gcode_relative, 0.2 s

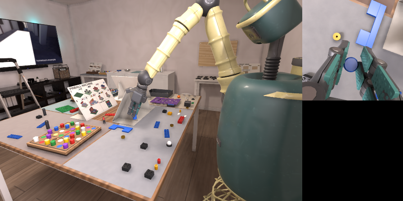R 648 -229 164, 38 -7 -92, -19 -98 0, 23. Base. Camera 393 632 520, 15 -94 -30, -99 -15 -3

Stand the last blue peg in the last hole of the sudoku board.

G91 G1 X29.1 Y9.4 Z-2.1 A0.0 B0.0 C0.0 S15.8
